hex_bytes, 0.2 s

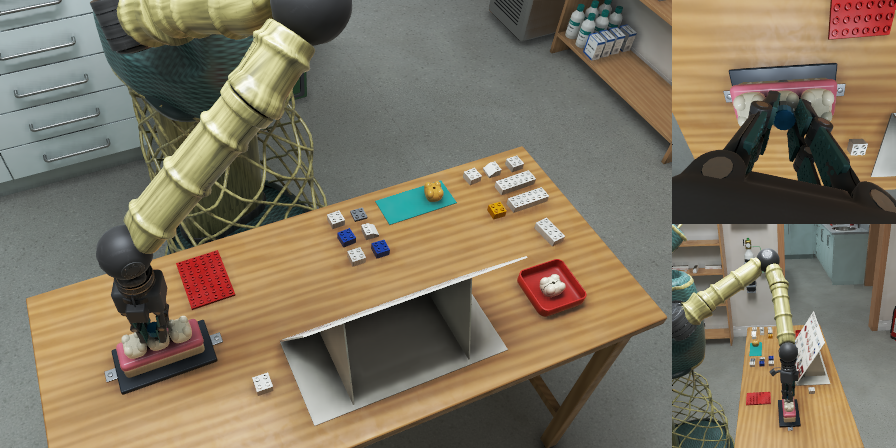R -325 1085 644, 0 100 1, 100 0 5, 22. Base. Camera 1204, 1 77 64, 100 -1 0

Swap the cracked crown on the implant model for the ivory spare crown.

80280B7FF7FF80280798E800800800
